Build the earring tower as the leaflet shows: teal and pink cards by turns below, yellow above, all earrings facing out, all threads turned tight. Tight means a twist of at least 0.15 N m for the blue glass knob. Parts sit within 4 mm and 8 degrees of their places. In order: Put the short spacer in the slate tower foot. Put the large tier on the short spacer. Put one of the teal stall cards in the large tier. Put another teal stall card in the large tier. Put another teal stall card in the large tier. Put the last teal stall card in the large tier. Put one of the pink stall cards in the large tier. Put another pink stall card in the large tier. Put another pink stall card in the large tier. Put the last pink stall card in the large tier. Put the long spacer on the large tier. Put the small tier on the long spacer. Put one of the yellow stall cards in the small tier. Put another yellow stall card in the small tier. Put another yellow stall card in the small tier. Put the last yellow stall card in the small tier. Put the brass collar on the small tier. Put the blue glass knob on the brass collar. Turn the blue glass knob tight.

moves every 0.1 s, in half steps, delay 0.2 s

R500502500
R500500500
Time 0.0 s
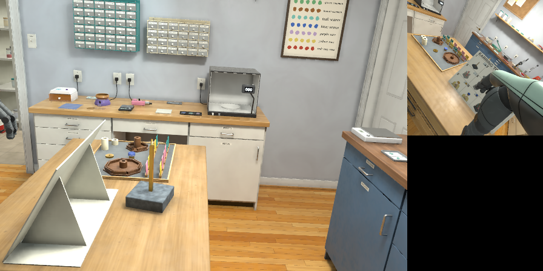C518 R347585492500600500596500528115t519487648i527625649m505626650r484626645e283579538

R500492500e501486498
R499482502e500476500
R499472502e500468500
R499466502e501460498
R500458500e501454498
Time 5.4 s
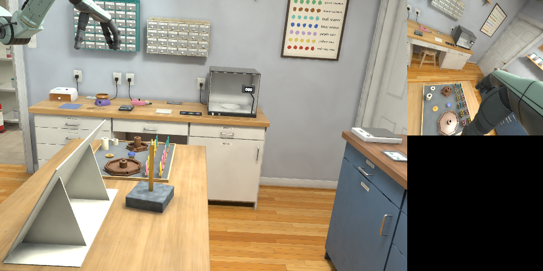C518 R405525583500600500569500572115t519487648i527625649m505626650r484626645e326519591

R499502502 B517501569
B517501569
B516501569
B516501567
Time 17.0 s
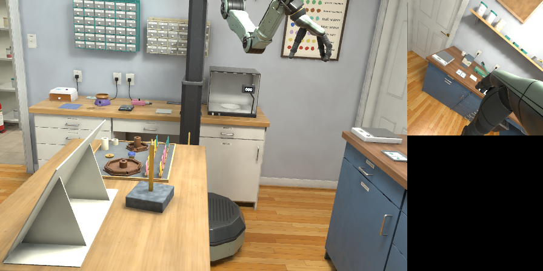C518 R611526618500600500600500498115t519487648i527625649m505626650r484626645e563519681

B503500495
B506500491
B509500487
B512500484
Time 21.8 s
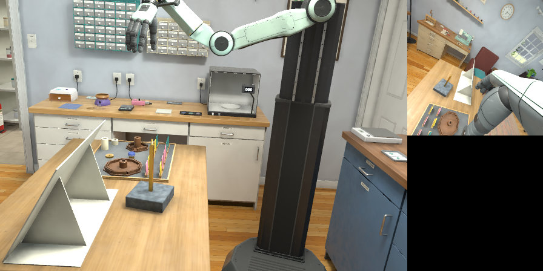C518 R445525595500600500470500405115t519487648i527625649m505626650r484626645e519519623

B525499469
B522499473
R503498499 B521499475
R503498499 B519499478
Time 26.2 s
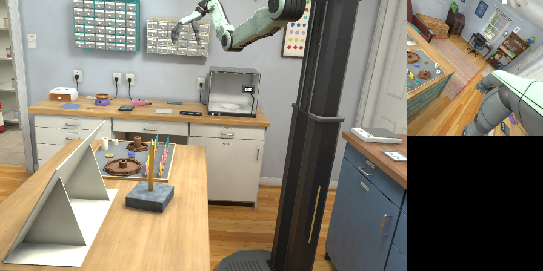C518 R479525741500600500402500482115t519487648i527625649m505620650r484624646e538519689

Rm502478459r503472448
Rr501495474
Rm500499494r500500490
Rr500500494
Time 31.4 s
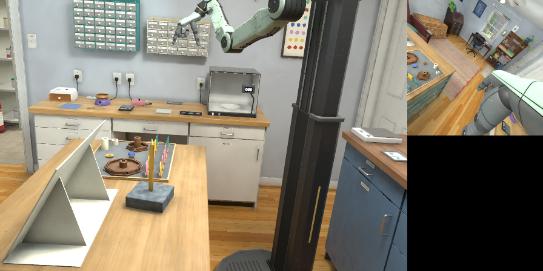C518 R478528739500600499401499486080t520487647i520620649m508552590r487548580e538521688

R436582424488528499500t500510501i500490500
R437584425489530502500i500490500
R437584425489530502500t500504498i500490500
R437584425489528502500t500503498i500489500
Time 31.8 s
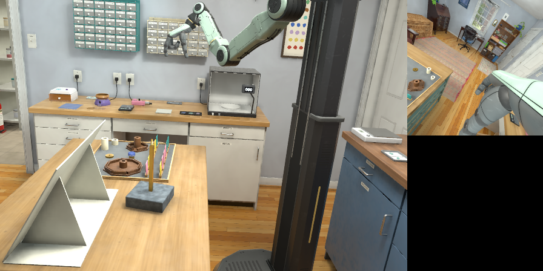C518 R464544724500600491400500505059t520500651i520605650m508552590r487548580e533535676

R437584425489528502500t500506499i500489500
R437586425488528504500t500509500i500490500
R437586425489528505500t500510500i500495500
R438586424491528506500t500511500i500496500
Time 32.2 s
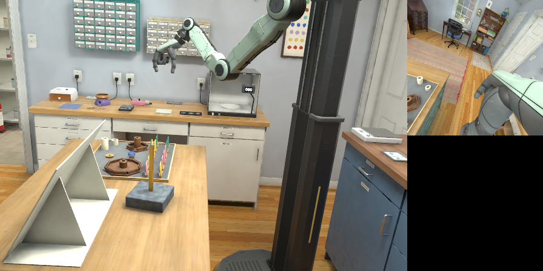C518 R450563707496598482404501527046t520506649i520591650m508552590r487548580e531550660

R440584425491528506500t500511500
R440586425491530506500t500511500
R438588424490530508500t500503500i500495499
R438588424492528509500t501510498i501486497m500500497r500501497
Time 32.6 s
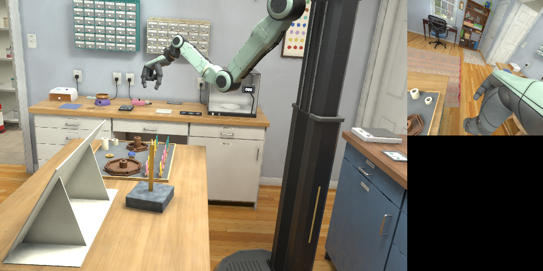C518 R436582690488596476412501548031t520520649i520587650m508552589r487548580e532561644

R438588424492528509500t500501500i499501500m500500501r500501500
R440588425492530509500i499504501m500500501r500500501
R440588425493530510500t499499501i499508501
R442590426493528510500
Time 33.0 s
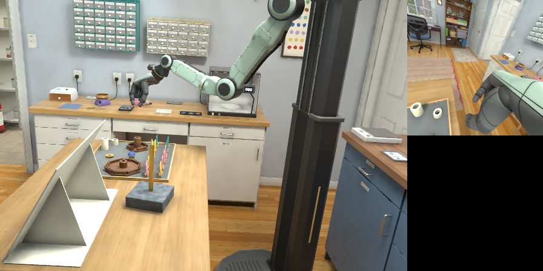C518 R421602673477593472425501566021t520526648i520581649m508552589r487549579e533566631

R444588430493526510500
R449586436496524509500
R461576451497520508500
R475564466498514506500
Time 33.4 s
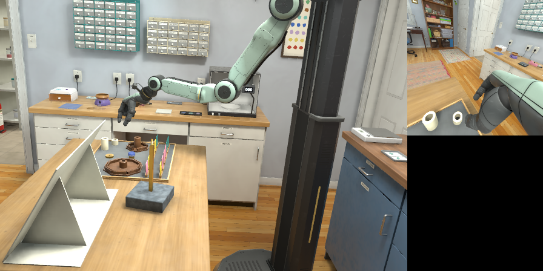C518 R410619659467590473438501579024t519526649i520586650m508552590r487548580e531568622

R487550484
R497534498
R501516503
hold
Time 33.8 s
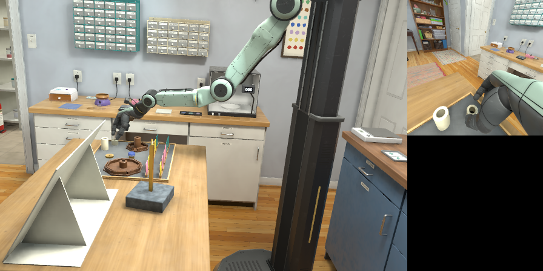C518 R403635650460588475447500585024t519526649i520586650m508552590r487548580e526565618

R500500500
hold
hold
hold
R499512502
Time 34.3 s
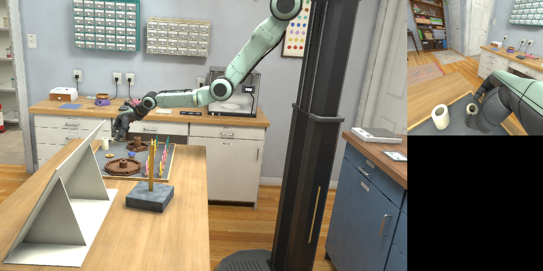C518 R403636651460588475447500585024t519526649i520586650m508552590r487548580e525565619

R496524502498500499500
R496526502
R497522501t500503500
R501514498t500506500i500497500
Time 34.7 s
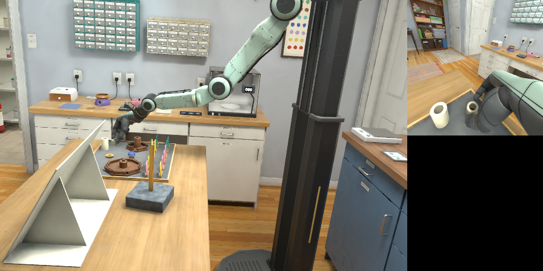C518 R402640651460588474447501585024t519526649i520586650m508552590r487548580e523564619

Rt500506500
R502498501t500505500i500497500
Rt500504500i500497500
Rt500504500i500497500
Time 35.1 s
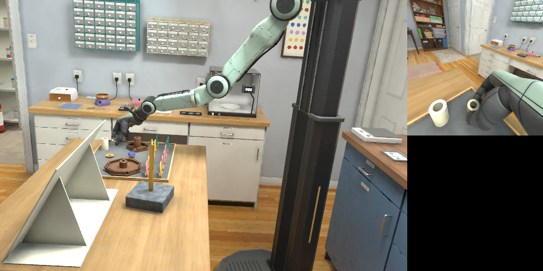C518 R402642651460588474447501585017t520532649i520584650m508552589r487548580e521562620

Rt500504500i500496500
Rt500501500i500499500
Rt500506498i500494499m500500498r500500498
Rt501510497i501490498m500500496r500500496
R498496499t501511496i502488497
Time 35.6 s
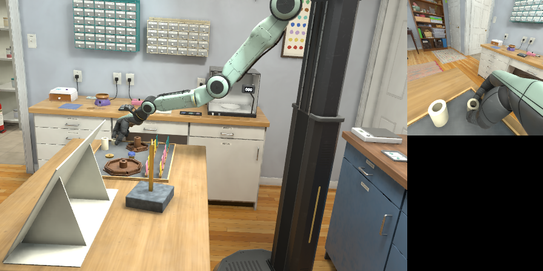C518 R402642651460588475447501585014t520535649i520583650m508552589r487548580e522562620

R501480496t501512497i502487497m500500496r500500496
R505460489m500500496r500500497
R515454467500498500500m500500496r500500497
R525456447m500500496r500501497
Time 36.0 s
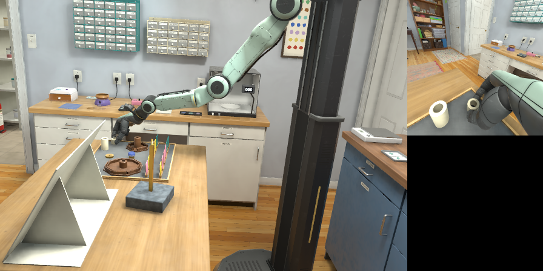C518 R402640651460588475447501585012t520536648i520581650m508552585r487548575e523563619

R530458435500496500500
R534456422500494500500m500500496r500501497
R543456406500494500500
R548456395500494500500m500501497r500501497
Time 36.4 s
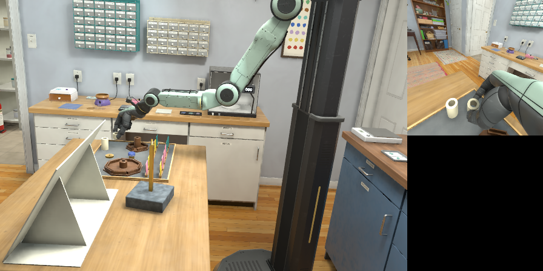C518 R407630641461588474446500584012t519536648i520581650m508552580r487549571e533570613

R552454388498492499500
R552452385498492499500
R552454385498492499500m500501499r500501499
R552454385498492499500
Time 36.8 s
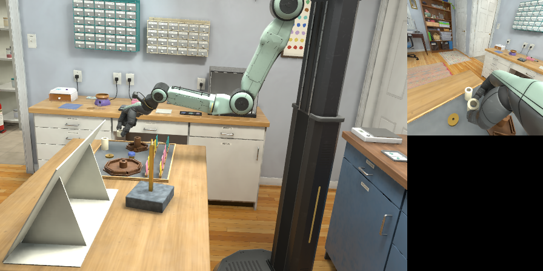C518 R418619618462588473442500582012t519536648i520581650m508553576r487550568e546576606

R551454387498492499500
R552454385498492499500
R552454385498492499500
R552452385498492499500
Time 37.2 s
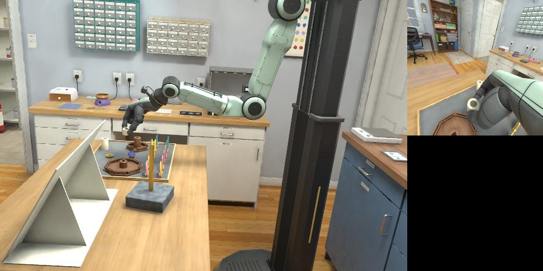C518 R430609593463588471438499579013t519536648i520581650m508554575r487551567e556578600

R552452385499492497500
R552454385499490497500
R550454384498490499500
R550452384498492499500
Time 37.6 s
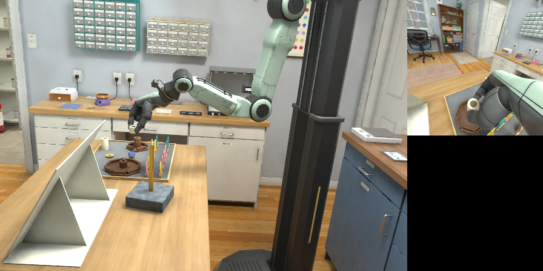C518 R442598568464588470435500576013t519536648i520581650m508554575r487551567e559579596

R550452384498492499500
R551456387498492499500
R549462390499492497500
R543474406501494498500
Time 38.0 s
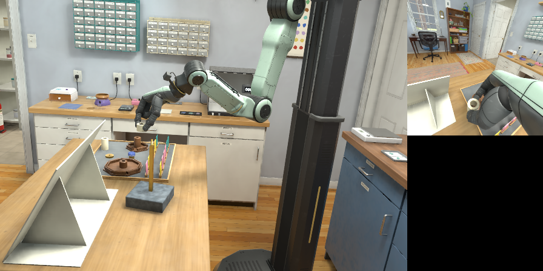C518 R453587542466588467431500572013t519536648i520581650m508554575r487551567e558578588

R535490424500494500500
R520508453498496499500
R508522481
R502518494
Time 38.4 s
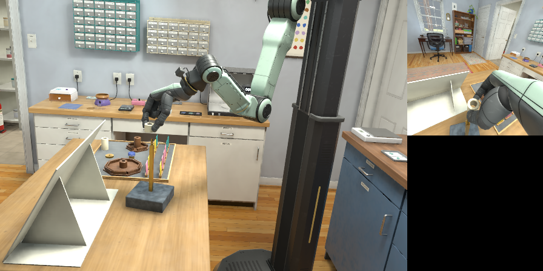C518 R463582522467588466428499569013t519536648i520581650m508554575r487551567e556575579

R500508500
hold
hold
hold
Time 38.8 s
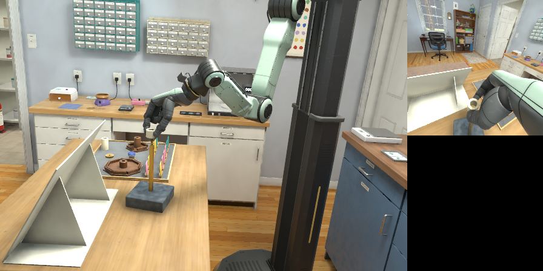C518 R464585519468588466427500569013t519536648i520581650m508554575r487551567e557576579

R500500500
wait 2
R503510499498500499500
R506522502496500499500
R505530503
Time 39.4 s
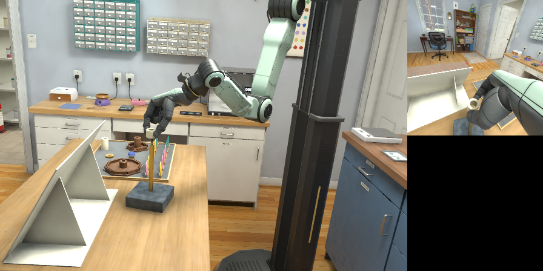C518 R464585519468588466427500568013t519536648i520581650m508554575r487551567e557576579

R502532501
R500530500
R500532500
R500548500
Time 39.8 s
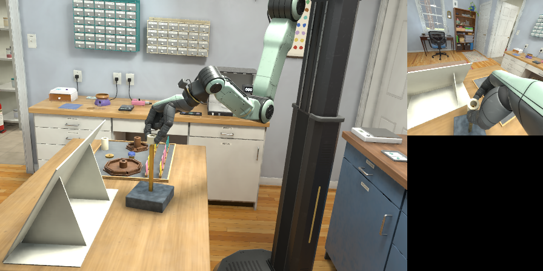C518 R465591519468588464427502568013t519536648i520581650m508554575r487551567e559577581

R502568501
R502578501
R502584501
R500586500
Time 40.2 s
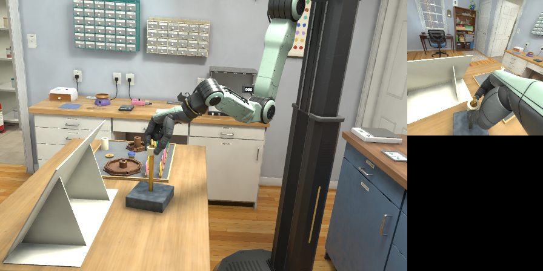C518 R465602519468588464427502568013t519536648i520581650m508554575r487551567e561578584

R500584500
R502580501
R502574501t502511497
R502552501
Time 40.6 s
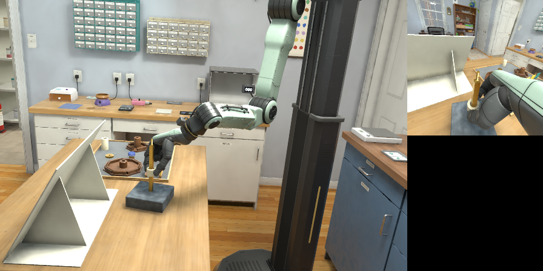C518 R465621519468588464427502568013t519536648i520581650m508554575r487551567e564578587

R502530501
R500512500
hold
R500500500
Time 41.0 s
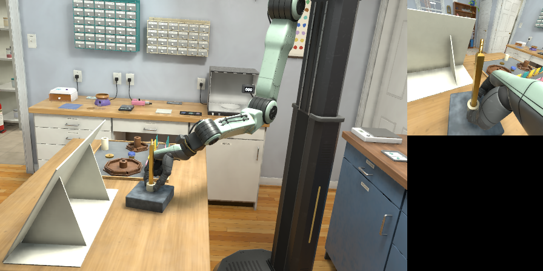C518 R465633519468588464427501568013t520536648i520581650m508554575r487551567e564579587

hold
Rt501509498i501491498
Rt500503499i500497499
Rt500499500i500501500
hold
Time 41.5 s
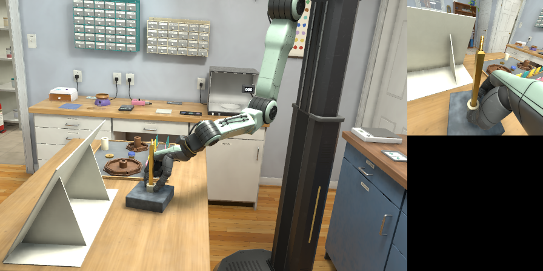C518 R465634519468588464427501568013t520536648i520582650m508554575r487551567e564579587

Rt500499500i500501500
Rt500499500
Rt500497500i500503500
Rt500496500i500504500
Rt500495500i500503500m500499503r500499502
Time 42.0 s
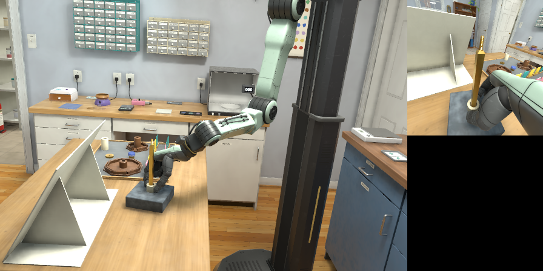C518 R465634519468588464427502568016t520534648i520584650m508554575r487551567e564579587

Rt500495500m500498508r500499506
R502496501i499499500m500498509r500499506
R507480507m500499508r500499507
R511464520500496500500i500499500m500500506r500499506
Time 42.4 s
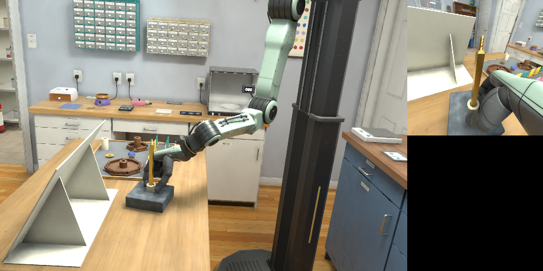C518 R465634519468588464427502568023t519528648i520587650m508552581r487550571e564579587

R498468542501486498500m500500503r500499505
R480480561499476497500m500501502r500499503
R464492567498470499500m500501502
R455502566499468502500
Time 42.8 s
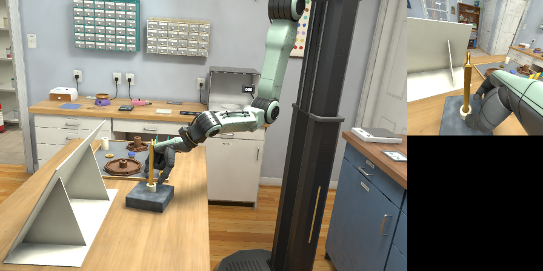C518 R465627526472588462422502563023t519527648i520587650m508552588r487549578e567580592

R454508563499468502500
R454506563500470500500
R454504560502472501500
R453502558501472503500
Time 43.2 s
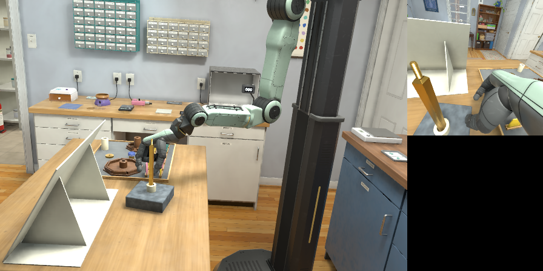C518 R456628540483588456409503541024t519527648i520587650m508552589r487548579e570581599

R455504559499472502500
R454502560502472501500
R453498562502472501500
R453498562502472501500
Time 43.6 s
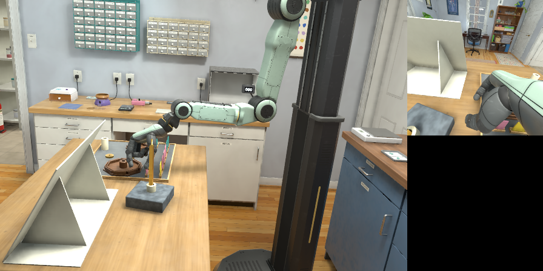C518 R446629553492588453402502520024t519527648i520587650m508552589r487548579e566580600

R453498562501472503500
R449498567501468503500
R446498575502466501500
R453504569502468501500
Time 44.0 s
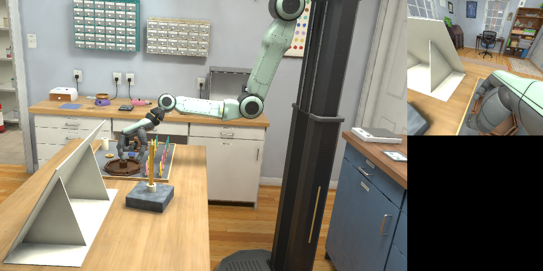C518 R437628565501588452400501501024t519527648i520587650m508552589r487548579e553578602

R463514557502474501500
R478524536502484501500
R493528514
R502522501
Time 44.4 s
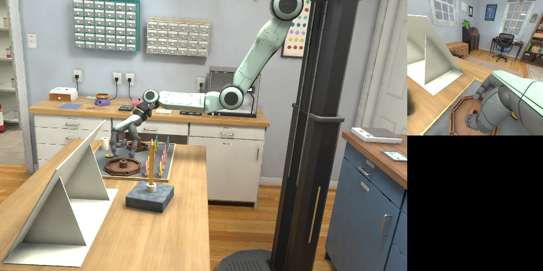C518 R427630581512588454403500475024t519527648i520587650m508552589r487548579e534571608

hold
hold
R500500500500500500500
hold
